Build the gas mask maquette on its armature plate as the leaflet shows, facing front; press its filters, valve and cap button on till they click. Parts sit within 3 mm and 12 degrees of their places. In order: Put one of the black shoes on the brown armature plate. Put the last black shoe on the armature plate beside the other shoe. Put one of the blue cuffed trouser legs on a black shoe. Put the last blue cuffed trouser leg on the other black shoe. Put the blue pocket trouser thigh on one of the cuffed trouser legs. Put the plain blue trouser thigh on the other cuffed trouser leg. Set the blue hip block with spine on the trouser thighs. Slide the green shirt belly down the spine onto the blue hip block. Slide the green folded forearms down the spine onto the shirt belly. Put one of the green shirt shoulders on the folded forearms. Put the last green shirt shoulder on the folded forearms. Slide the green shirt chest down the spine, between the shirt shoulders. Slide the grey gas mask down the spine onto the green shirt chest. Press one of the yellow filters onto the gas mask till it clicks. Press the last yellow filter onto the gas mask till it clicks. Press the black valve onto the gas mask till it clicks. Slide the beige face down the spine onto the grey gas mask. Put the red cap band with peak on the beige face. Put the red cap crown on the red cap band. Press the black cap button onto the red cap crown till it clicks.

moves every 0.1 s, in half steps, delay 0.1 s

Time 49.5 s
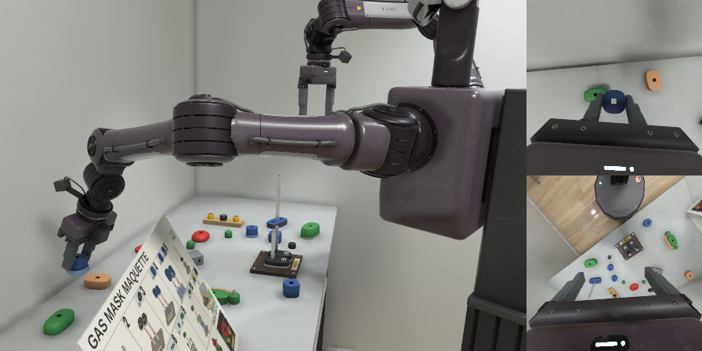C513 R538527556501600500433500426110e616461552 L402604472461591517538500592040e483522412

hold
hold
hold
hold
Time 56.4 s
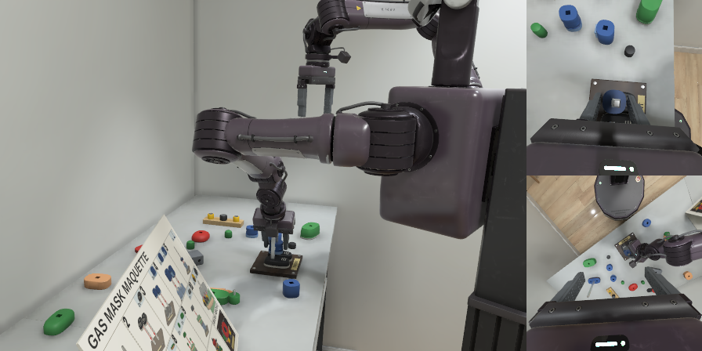C513 R538527556500600500433500426110e615461552 L515623553510588546598500479051e482530458

hold
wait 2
L500476489
L501454483
L513444502507492499500
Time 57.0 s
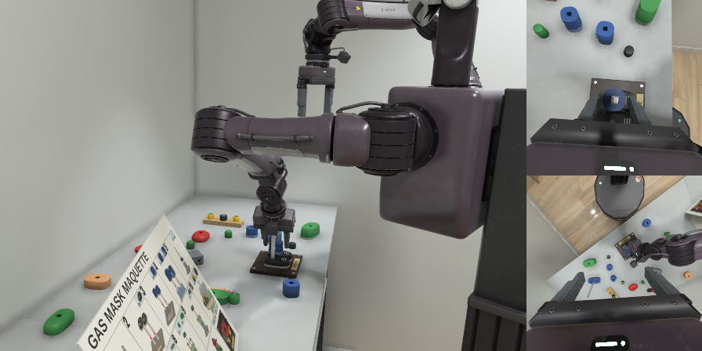C513 R538527556500600500433500426110e615461552 L514620552510588546598500479051e482529457

L526450531513486499513
L509466571516484499500e511500539
L482486601517484498500e516510553
L461502607514488498500
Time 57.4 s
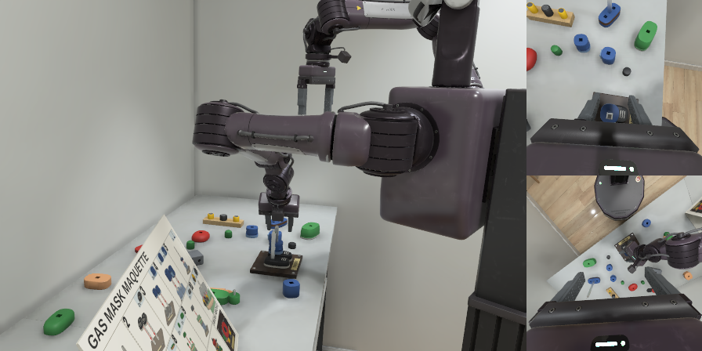C513 R538527556500600500433500426110e615461552 L516611562506583555599500489052e482526458

L449508601513492499500
L446510591513494499500
L447510581511494500500
L453512570510496502500
